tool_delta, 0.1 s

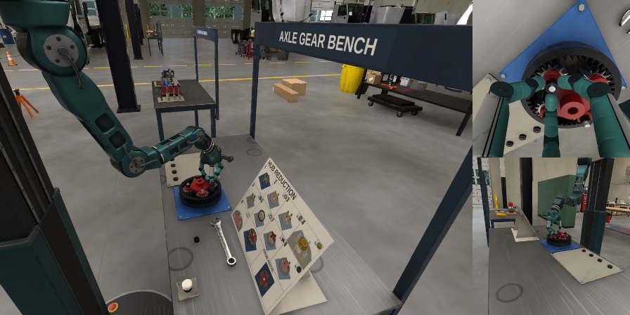R -98 614 907, 0 100 0, -77 0 -64, 21, tips 0 -18 153, 17 10 153, -16 9 153. Base. Camera 708, 1 49 87, 100 -2 0

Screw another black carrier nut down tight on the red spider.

R500500501500500500483t500505500i499500499m503498500 B500500500
